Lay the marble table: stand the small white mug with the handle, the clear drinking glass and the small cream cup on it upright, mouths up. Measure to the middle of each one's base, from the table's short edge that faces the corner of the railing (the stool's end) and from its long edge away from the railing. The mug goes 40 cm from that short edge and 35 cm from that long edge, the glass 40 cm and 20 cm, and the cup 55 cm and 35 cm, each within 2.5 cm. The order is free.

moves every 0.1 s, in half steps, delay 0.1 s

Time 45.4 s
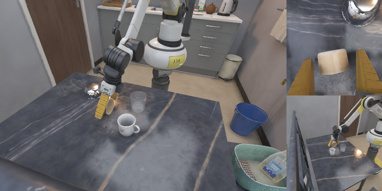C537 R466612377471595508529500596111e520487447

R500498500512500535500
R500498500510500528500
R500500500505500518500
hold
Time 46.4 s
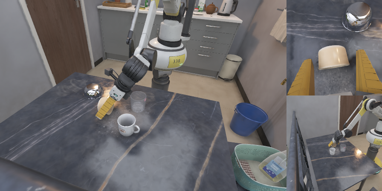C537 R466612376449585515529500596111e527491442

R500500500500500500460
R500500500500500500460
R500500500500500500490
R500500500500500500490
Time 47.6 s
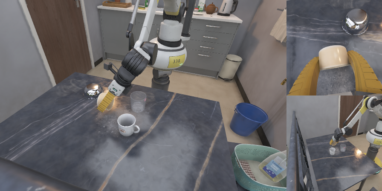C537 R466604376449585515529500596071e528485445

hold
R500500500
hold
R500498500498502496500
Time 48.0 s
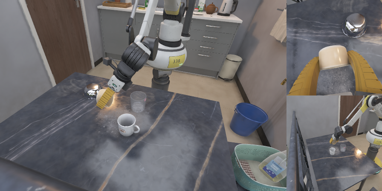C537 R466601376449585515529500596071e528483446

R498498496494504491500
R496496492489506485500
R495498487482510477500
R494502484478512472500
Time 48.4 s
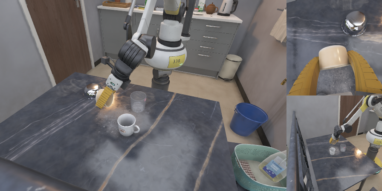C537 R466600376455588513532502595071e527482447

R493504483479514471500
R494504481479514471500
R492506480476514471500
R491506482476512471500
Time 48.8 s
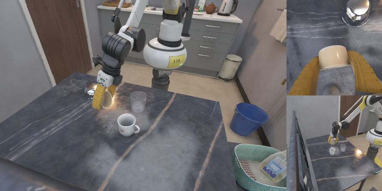C537 R465601372474596503542509590071e521481451

R493506483478512472500
R494508481478514472500
R494508481476514471500
R493508483477514470500
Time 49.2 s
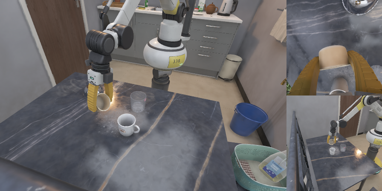C537 R463603368493599488553514584071e514482453

R493508483479512471500
R493510483478512472500
R493510483476514471500
R494510484476514471500
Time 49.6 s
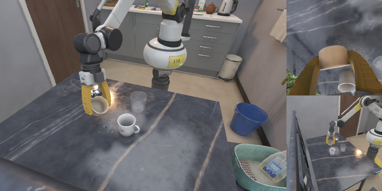C537 R462604364511596473563514576071e507486455

R494510484479514471500
R493512485479514471500
R493512485477514470500
R493512485476514471500
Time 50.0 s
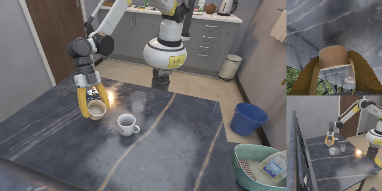C537 R460607361526586456573512567071e501492457

R495512487478514472500
R496514488478512472500
R495516489478512472500
R494516491479512474500
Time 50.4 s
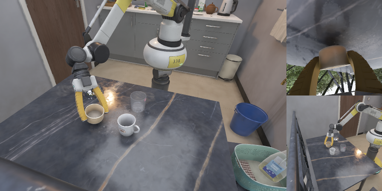C537 R459609358537571440581506558071e494501458

R497514493485510480500
R498514496490506486500
R499512497
R500508500
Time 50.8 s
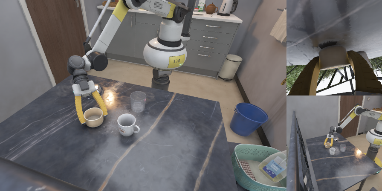C537 R458612356542558430586500551071e490510459

R500506500
hold
hold
R500504500499500502537
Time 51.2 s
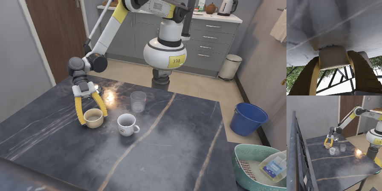C537 R458613356543557430586499551071e490511459

hold
hold
hold
hold
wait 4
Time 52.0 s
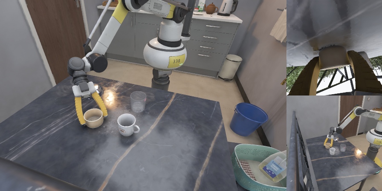C537 R458613356542557430586499551081e490511459

hold
R499492502
R495474507
R493446514
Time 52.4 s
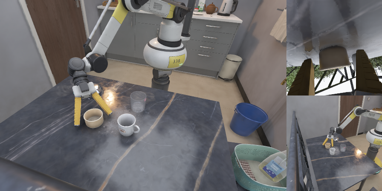C537 R458613356542557430586500551111e490511459

R488418521
R485400526
R483396527
R486408524
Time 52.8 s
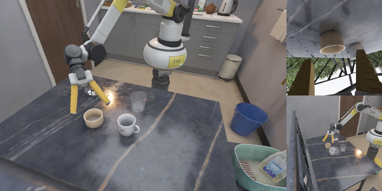C537 R456598360542557430586500551111e491498463

R490434518
R493460510
hold
hold
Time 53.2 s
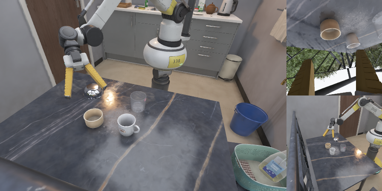C537 R454583364542558430586500551111e493487468

hold
hold
R500500500
hold
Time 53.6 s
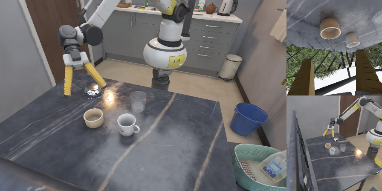C537 R454583364542557430586500551111e493487468

hold
hold
hold
hold
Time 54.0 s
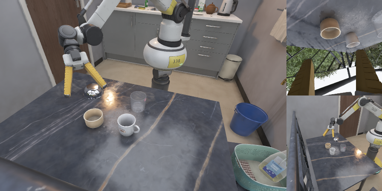C537 R454583364542557430586500551111e493487468

hold
hold
hold
hold
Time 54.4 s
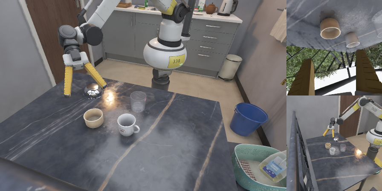C537 R454583364542557430586500551111e493487468

done
